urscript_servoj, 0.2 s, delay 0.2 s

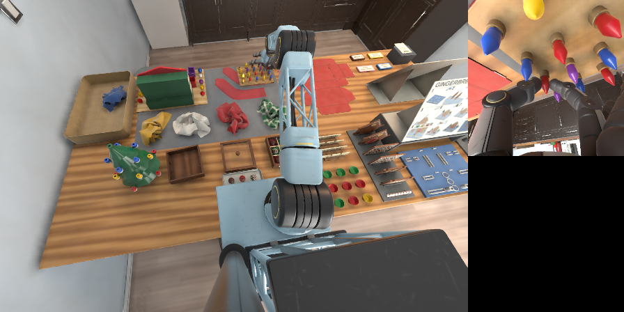R joints 11 71 0 52 -8 30 -60, 1063 -219 828, 44 -15 -88, 54 83 13, 11, tips 0 -19 175, 30 123 158, 0 15 178, -30 119 162. Torso joints 526. Base. Camera 1 194 1655, 43 -7 -90, -15 -99 0
servoj([0.1995, 1.2412, 0.0050, 0.9019, -0.1395, 0.5176, -1.0533])
rq_move(237)
set_thumb([0.000, -0.019, 0.175])
set_index([0.030, 0.123, 0.158])
set_middle([0.000, 0.015, 0.178])
set_ring([-0.030, 0.119, 0.162])
set_torso([0.526])
set_base([0.000, 0.000, 0.0000])

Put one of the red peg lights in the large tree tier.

servoj([0.1790, 1.1545, -0.0005, 0.9642, -0.1418, 0.5430, -1.0343])
rq_move(255)
set_thumb([0.000, -0.010, 0.172])
set_index([0.030, 0.110, 0.168])
set_middle([0.000, 0.002, 0.173])
set_ring([-0.030, 0.110, 0.168])
